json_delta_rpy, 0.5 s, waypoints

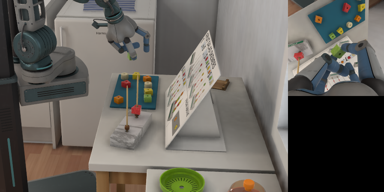R 276 -238 209, 43 13 -90, 90 -12 41, 4, tips 0 29 121, 32 0 158, 0 51 158, -9 0 156. Base. Camera -301 -1711 810, 35 83 -43, 92 -38 2

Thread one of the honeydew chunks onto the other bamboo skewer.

{"arm": {"position": {"x": -9.0, "y": -19.4, "z": 8.0}, "rotation": {"roll": 0.1, "pitch": 0.2, "yaw": -2.5}, "grip": 0.03, "index": {"index_x": -8.9, "index_y": 0.0, "index_z": -2.9}, "middle": {"middle_x": 0.0, "middle_y": 0.2, "middle_z": 0.0}, "ring": {"ring_x": 7.2, "ring_y": 0.0, "ring_z": -3.9}}, "base": {"forward": 0.1, "left": 0.0, "turn_left": 0.0}}
